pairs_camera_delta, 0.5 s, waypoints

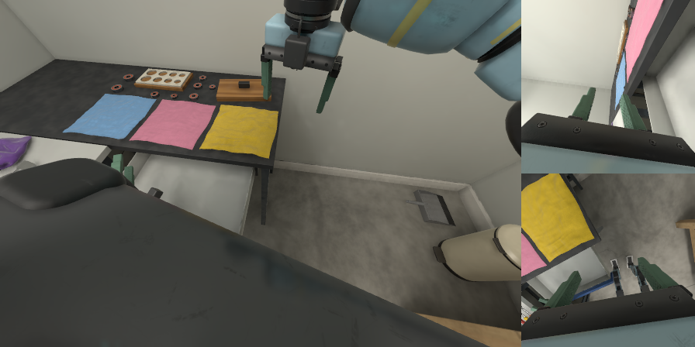R 66 -152 351, 0 54 84, 92 34 -22, 103. L -389 -25 495, -35 -80 48, -11 55 83, 45. Base. Head 23 57. Camera 1256, 0 -54 -84

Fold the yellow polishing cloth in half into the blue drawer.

R: position x=+7 y=+7 z=+11 rotation rx=+0.0 ry=+5.4 rz=+8.3 grip=-8 | L: position x=+17 y=-31 z=+46 rotation rx=-19.0 ry=-2.6 rz=-4.8 grip=+3 | base forward=+0 left=+0 turn_left=+0.0
